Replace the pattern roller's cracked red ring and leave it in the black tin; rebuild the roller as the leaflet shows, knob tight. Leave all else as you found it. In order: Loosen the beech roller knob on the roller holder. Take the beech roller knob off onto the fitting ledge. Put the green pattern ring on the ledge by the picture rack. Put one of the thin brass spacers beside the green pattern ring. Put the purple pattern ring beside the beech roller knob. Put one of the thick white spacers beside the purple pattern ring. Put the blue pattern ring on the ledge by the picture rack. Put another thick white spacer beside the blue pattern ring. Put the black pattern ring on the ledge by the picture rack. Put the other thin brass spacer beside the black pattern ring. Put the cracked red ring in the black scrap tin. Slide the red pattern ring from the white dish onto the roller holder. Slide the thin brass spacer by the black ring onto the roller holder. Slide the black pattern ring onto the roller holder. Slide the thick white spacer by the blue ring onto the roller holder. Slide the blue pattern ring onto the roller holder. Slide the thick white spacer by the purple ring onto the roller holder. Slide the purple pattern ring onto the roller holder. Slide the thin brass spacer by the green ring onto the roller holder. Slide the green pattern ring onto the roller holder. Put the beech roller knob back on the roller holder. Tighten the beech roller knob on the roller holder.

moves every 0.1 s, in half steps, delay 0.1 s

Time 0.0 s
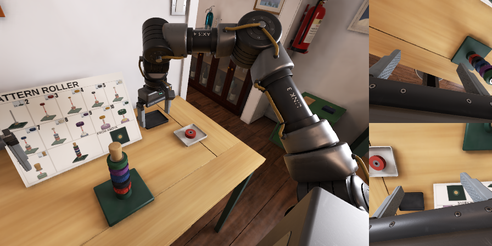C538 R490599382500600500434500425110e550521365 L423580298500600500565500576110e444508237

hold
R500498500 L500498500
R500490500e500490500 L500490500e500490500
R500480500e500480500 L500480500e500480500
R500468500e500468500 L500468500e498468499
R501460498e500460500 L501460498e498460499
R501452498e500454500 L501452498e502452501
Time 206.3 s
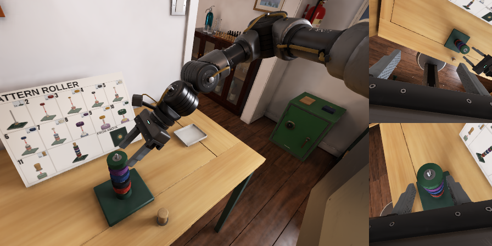C538 R478595335437570466452500588055e572518388 L423517298500600500565500576110e444446237

R591562476523500457500
R589576462528500448500
R576582445532500443500
R557584433534500442500
R536576426533500448500
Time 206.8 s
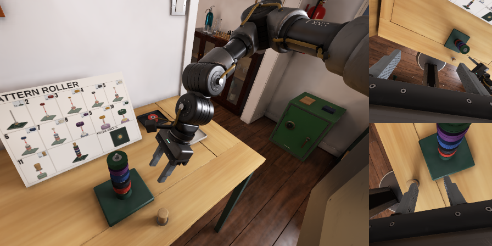C538 R499612327469594482452501588050e546515381 L423517298500600500565500576110e444446237

R520566429528500455500e318514375
R509548442520500465500e366516389
R505530461514500477500
R504514482506500489500
hold
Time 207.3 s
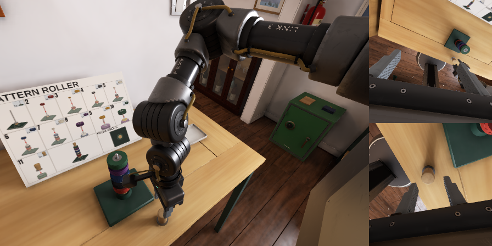C538 R502624313498600499452500588050e519518361 L423517298500600500565500576110e445446237

hold
hold
hold
hold
hold
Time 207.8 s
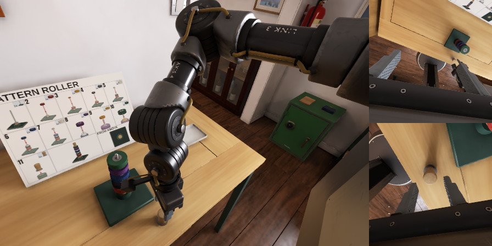C538 R503625313500600500452500588050e518518360 L423517298500600500565500576110e444446237

R500510500
R500522500
R501542498
R499556497e506558494
R501556498e515566499
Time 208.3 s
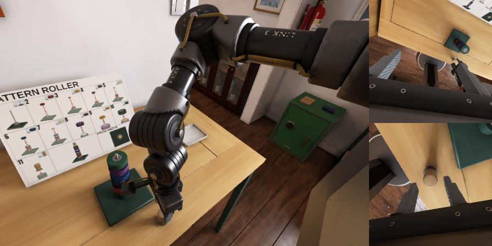C538 R503630313500600500452500588050e518525359 L423517298500600500565500576110e444446237

R500544500e516554501
R502528501
R500516500502500501460
R500508500502500501460
R498504499500500500460
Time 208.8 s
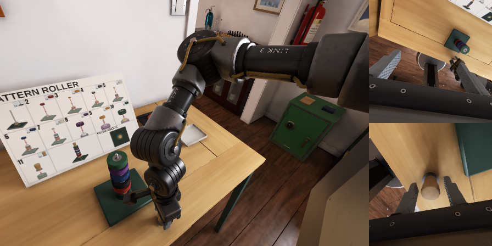C538 R503638313500600500452500588050e520533359 L423517298500600500565500576110e444446237

R500502500500500500460
R500500500500500500468
hold
hold
hold
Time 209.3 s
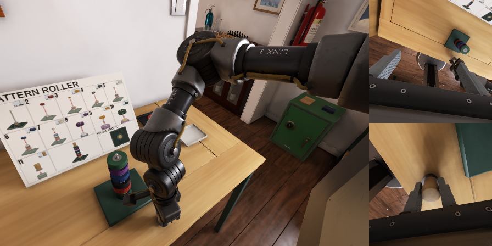C538 R503639313500600500452500588030e520533359 L423517298500600500565500576110e444446237

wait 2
R500488500
R500474500
R497448501500496500500
R495428503500490500500
R480410510500474500500
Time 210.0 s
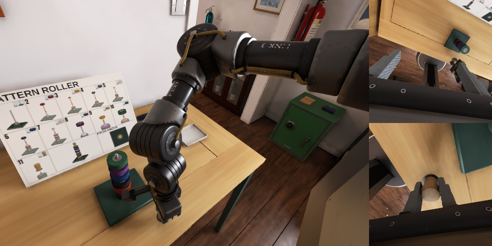C538 R502630313499600500449500586030e520526360 L423517298500600500565500576110e444446237

R468402519501456498500
R458398524501444498500
R456400525500440500500
R453402526500440500500
R451402528500438500500e506406494
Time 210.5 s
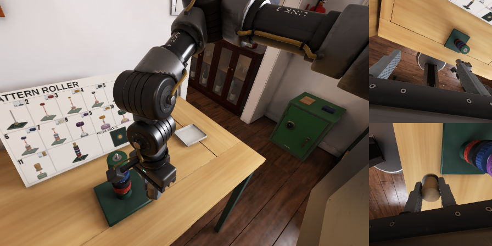C538 R494608318500600500420500560030e519508362 L423518298500600500565500576110e444446237

R448406529501438498500e509408492
R444408529500436500500e509414486
R438412532500438500500
R435414535500438500500
R440426534500444500500
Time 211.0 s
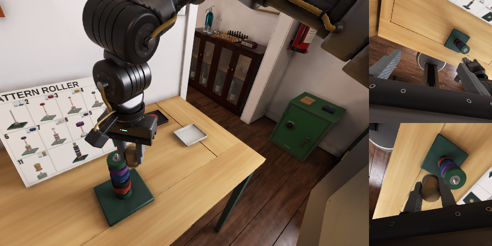C538 R480585325500600500401500511030e521486359 L423517298500600500565500576110e445446237

R445436530500450500500
R459454522500464500500
R472470514500476500500
R487486508500488500500
hold
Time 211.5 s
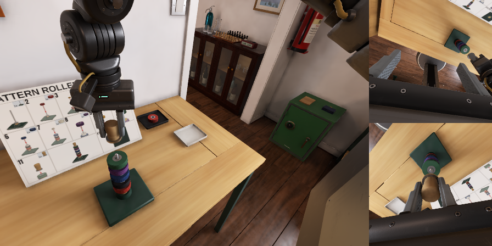C538 R470573331500600500402500478030e521476354 L423517298500600500565500576110e445446237

hold
hold
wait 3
R501502498500496500500
R501508498500490500500
R501516498500482500500
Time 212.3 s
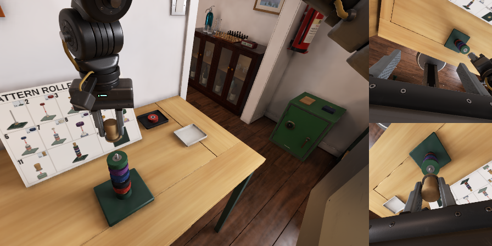C538 R470573332500600500403500476030e521476354 L423517298500600500565500576110e445446237

R503524499500472500500
R501528498500466500500
R501532498500466500500
R500534500500472500500
R501538498499480502500
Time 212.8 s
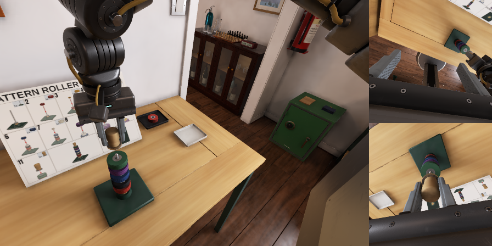C538 R470580331500600500412500453030e519479354 L423517298500600500565500576110e445446237

R501536498
R502532501500496500500
R502520501
hold
hold
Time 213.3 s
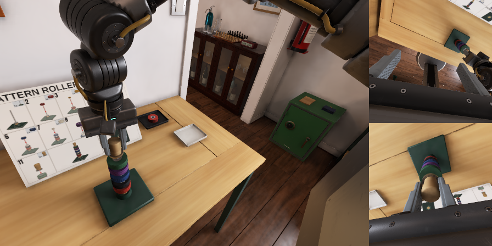C538 R470587331500600500415500447030e517484354 L423517298500600500565500576110e445446237

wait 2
R500500500
R500502500
R500506500
R500508500
R500510500
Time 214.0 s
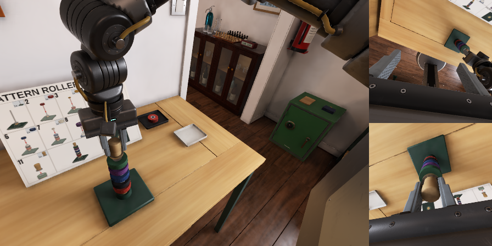C538 R470588331500600500415500447030e517485354 L423517298500600500565500576110e445446237

R500508500
R500508500
R500508500
R500508500
hold
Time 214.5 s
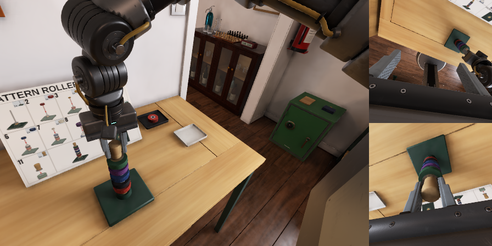C538 R470590331500600500415500447030e517486354 L423517298500600500565500576110e445446237

hold
hold
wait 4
R498500499500538500500
R497500501500578500500
R497500501500606500500
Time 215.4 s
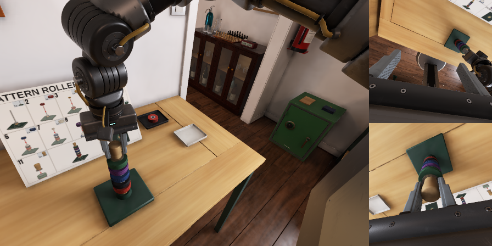C538 R470590331500600500405500469030e517488355 L423517298500600500565500576110e445446237

R497500501502614501500
R499500502502620501500
R499500502500622500500
R500500500500622500500
R502500501500622500500
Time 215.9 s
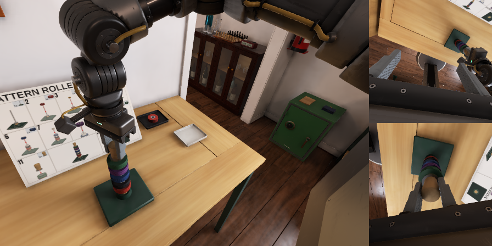C538 R469590331500600500423500564030e518495358 L423517298500600500565500576110e445446237

R502500501500622500500e504514508
R503500499500622500500e500500500
R503500499500622500500
R503500499500622500500e500500500
R503500497500622500500
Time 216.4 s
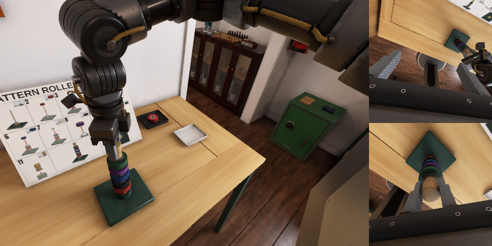C538 R469590332500600500506500600030e518497359 L423518298500600500565500576110e445446237

R503500497500622500500e499496497
R504500495500622500500e500500500
R504500495500620500500e499494497
R502500494500622500500e500498500
R502500494500622500500e500500500
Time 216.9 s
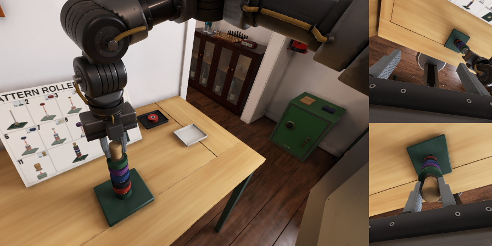C538 R469590332500600500589500545030e518497359 L423518298500600500565500576110e444446237

R502500494500620500500e500500500
R500500494498620499500
R500500494498622499500e497502497
R498500493500622500500e497502497
R498500493500622500500e499492497
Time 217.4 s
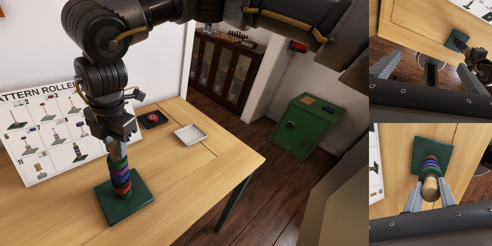C538 R470590332500600501578500437030e518497359 L423517298500600500565500576110e445446237

R497500495500622500500e500500500
R497500495500622500500e500498500
R496500494499620502500e500500500
R495500496499612502500
R495500496499598502500
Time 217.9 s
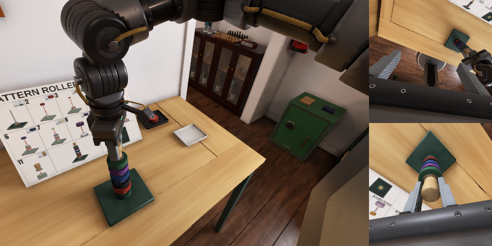C538 R470590332500600500487500401030e518498359 L423517298500600500565500576110e445446237

R496500499500564500500
R496500499
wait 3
R498500499500500500500
hold
hold
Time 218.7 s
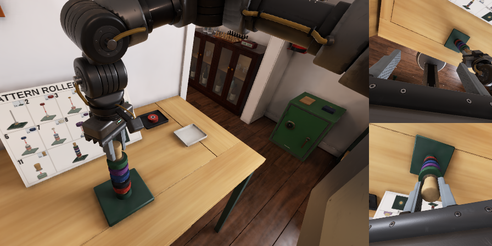C538 R470590332500600500459500409030e518500360 L423517298500600500565500576110e444446237

hold
R498500499500494500512
R496500499500486500500
R496500499500462500500
R496500499499436502500
R498500499500408500500
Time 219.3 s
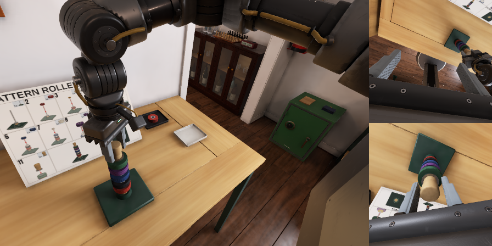C538 R470591332500600500475500403042e518500360 L423517298500600500565500576110e445446237

R500498500500390500500e497472490
R501500498500380500500
R502500501500378500500
R502500501500378500500e496472488
R500498500500376500500
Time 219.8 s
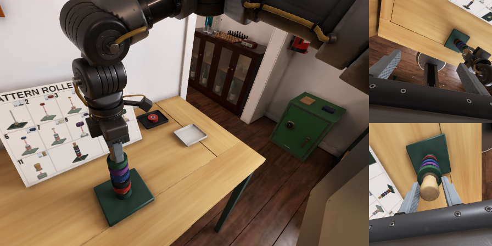C538 R470591331500600500564500423042e518494358 L423517298500600500565500576110e445446237

R500498500500376500500
R500500500500378500500
R500500500500378500500e494470481
R500500500500378500500
R501498498500380500500e498480489
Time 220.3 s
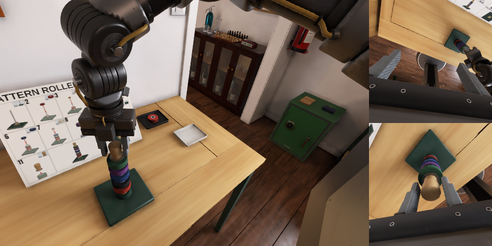C538 R469591332500600500598500518042e516488354 L423517298500600500565500576110e444446237

R500498500500378500500
R502500501500380500500e502498501
R500500500500378500500
R500500500498378499500e502510507
R500498500500378500500
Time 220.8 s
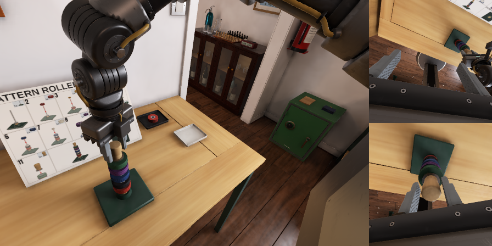C538 R469591331500600500535500594042e516484352 L423517298500600500565500576110e445446237

R502500501500378500500e503504505
R500500500500378500500
R500500500498376499500e501502503
R500500500500376500500e501500503
R500500500500378500500e503504505
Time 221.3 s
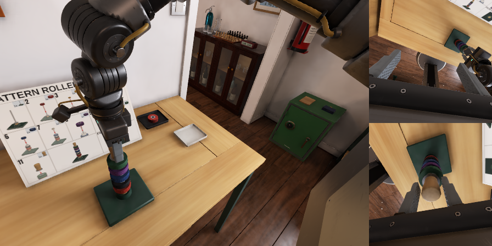C538 R470590332500600500436500577042e516484352 L423517298500600500565500576110e445446237

R500500500500378500500
R500500500500378500500e500500500
R501500498500380500500
R501500498500394500500
R500498500500414500460
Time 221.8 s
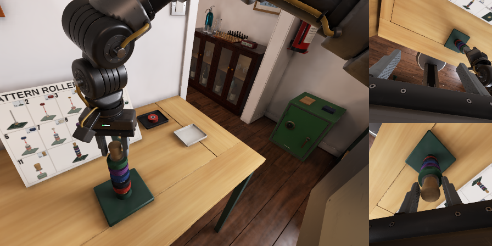C538 R469591331500600500401500485042e516484352 L423517298500600500565500576110e444446237

R500498500500452500460
R502500501500492500461
R498500499500538500500
R498500499500576500500
R498500499500602500500
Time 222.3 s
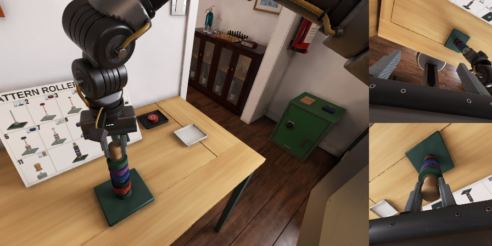C538 R470590331500600500402500481030e515484352 L423517298500600500565500576110e444446237

R500500500500616500500
R500500500500622500500
R500500500500620500500
R500500500500622500500
R501500498499620502500
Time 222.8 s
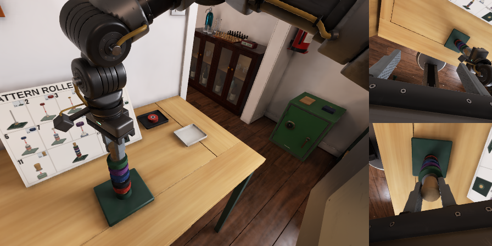C538 R469591332500600500424500565030e517489355 L423517298500600500565500576110e444446237

R501500498499622502500e504524512
R501500498500624500500
R501500498500624500500
R501500498500622500500
R501500496500620500500e503510505
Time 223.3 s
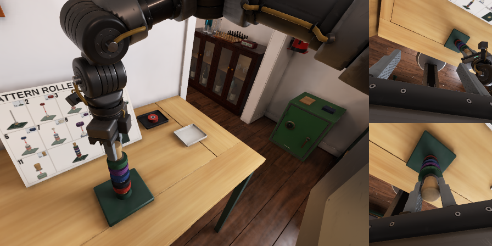C538 R469591332500600500519500598030e518496359 L423517298500600500565500576110e444446237

R501500496500622500500e500502500
R501500496500622500500e499496497
R501500496500622500500e500500500
R501500496500622500500e501504503
R501500496500622500500e497502497
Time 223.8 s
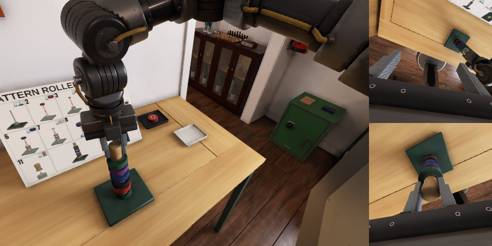C538 R469591332500600500594500533030e518497359 L423517298500600500565500576110e445446237

R499500496500622500500
R499500496500622500500e499494497
R499500496500622500500
R499500496500620500500e497490495
R499500496500622500500
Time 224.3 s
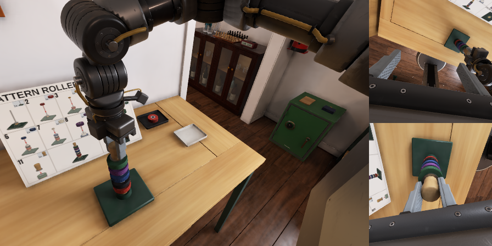C538 R470591332500600501576500435030e518498359 L423517298500600500565500576110e444446237

R497500495500622500500e500498500
R497500495500622500500e500498500
R497500497499618502500
R497500497499612502500
R497500497500600500500e501520504
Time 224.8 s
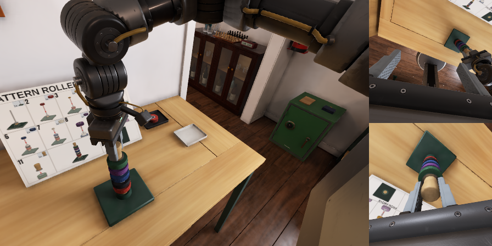C538 R470591332500600500485500401030e518498359 L423517298500600500565500576110e445446237

R497500497500562500500
R496500499500526500500
hold
hold
hold
R498500499500500500500
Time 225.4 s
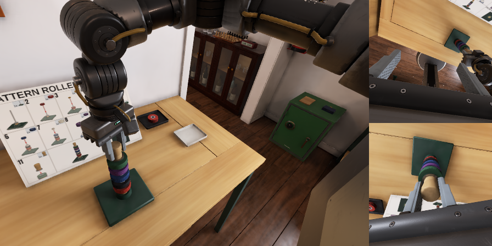C538 R470591332500600500449500414030e518501360 L423517298500600500565500576110e444446237

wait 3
R498500499500494500512
R496500499500484500500e497482495
R496500499500456500500e495472490
R500500500500424500500
R503500499500398500500e497474490
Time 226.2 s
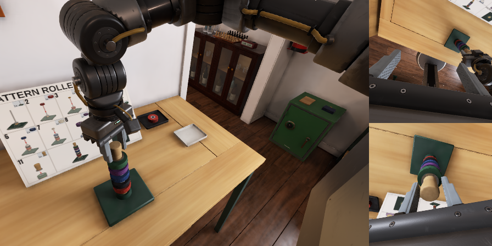C538 R469591332500600500467500406042e518497359 L423517298500600500565500576110e444446237

R502500501500386500500
R500498500500380500500
R500500500500380500500
R500500500500378500500
R500500500500378500500
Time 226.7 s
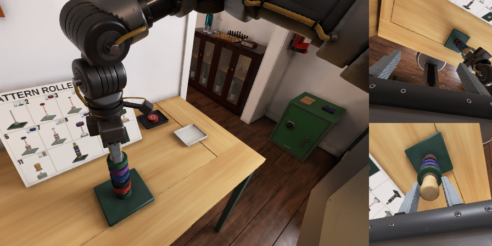C538 R469591331500600500552500414042e517492357 L423517298500600500565500576110e444446237

R500498500500378500500e496472486
R501498498500378500500
R502500501500378500500
R502500501498378499500
R500500500500380500500e500486494
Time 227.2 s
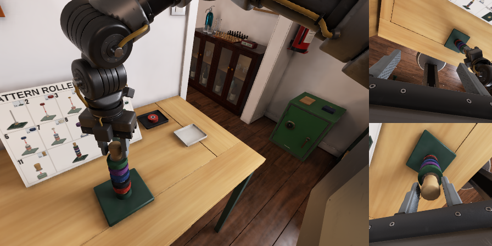C538 R470591331500600500599500512042e516486353 L423517298500600500565500576110e444446237

R500500500500378500500e501494498
R501500498500378500500e501502503
R500500500500380500500
R500500500500378500500e501502503
R500498500500378500500
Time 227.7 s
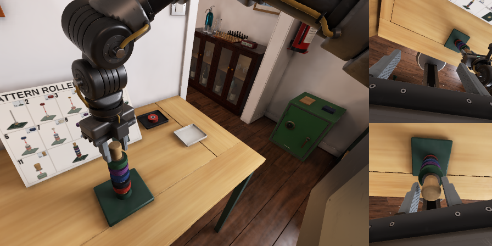C538 R470591331500600500549500587042e516485352 L423517298500600500565500576110e444446237

R500500500500378500500e503504505
R500500500500378500500
R500500500498378499500e503504505
R500498500500378500500
R500500500500378500500e501504503
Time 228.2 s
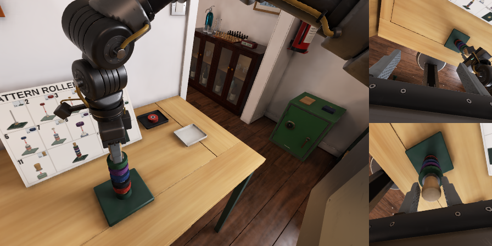C538 R469591331500600500450500586042e516485352 L423517298500600500565500576110e444446237

R500500500500380500500
R500500500500378500500e501504503
R500498500500378500500
R502500501500388500500
R502500501500404500460
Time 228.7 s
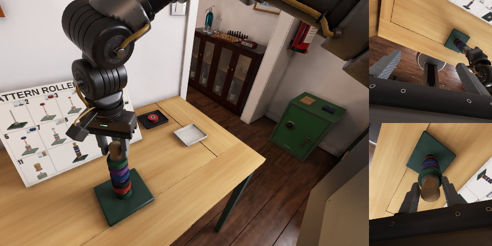C538 R469591331500600500400500501042e516484352 L423517298500600500565500576110e445446237

R501500498500444500460
R501500498500488500460
R500500500500538500466
R498500499500574500500
R498500499500602500500
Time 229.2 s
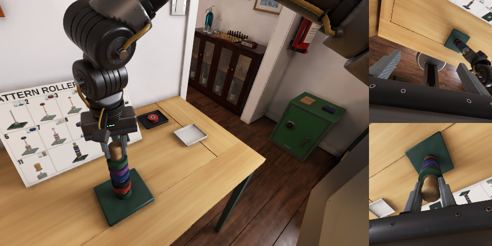C538 R470591331500600500406500467030e515483351 L423517298500600500565500576110e445446237

R500500500500616500500
R500500500500620500500
R500500500500622500500
R500500500500624500500
R501500498500620500500e506522515
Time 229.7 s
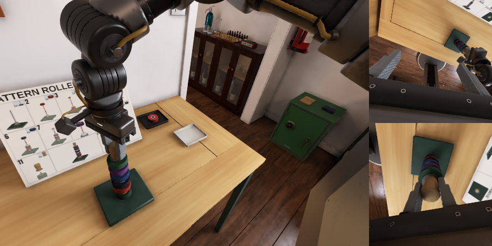C538 R469591332500600501425500566030e517491356 L423517298500600500565500576110e445446237

R503500499499622502500
R503500499499622502500
R503500499500622500500
R503500497500622500500
R503500497500622500500e501518504
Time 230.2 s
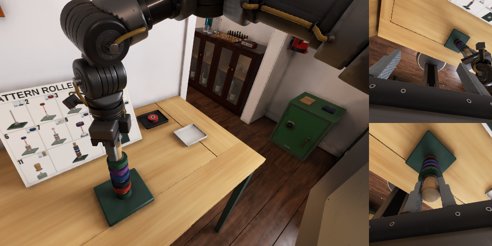C538 R469591332500600500509500600030e518496359 L423518298500600500565500576110e444446237

R501500496500622500500e500500500
R501500496500620500500
R502500494500622500500e500500500
R502500494500622500500e500498500
R502500494500620500500e499492497
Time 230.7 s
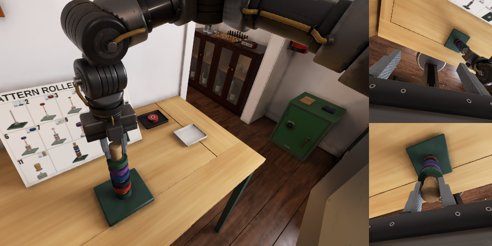C538 R469591332500600500595500533030e518498359 L423517298500600500565500576110e444446237

R500500494500620500500
R500500494500622500500e500498500
R500500494498622499500e500500500
R497500495500622500500e500500500
R497500495500624500500e500500500
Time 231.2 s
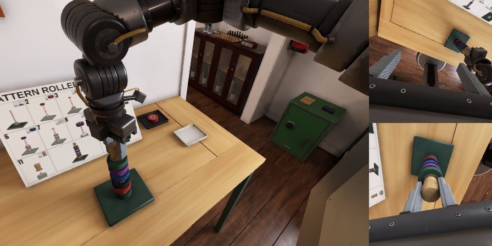C538 R470591332500600500577500436030e518498359 L423517298500600500565500576110e444446237

R497500495499622502500e500500500
R497500495499620502500e499494497
R497500497499620502500
R497500497500614500500
R497500497500598500500e499516502
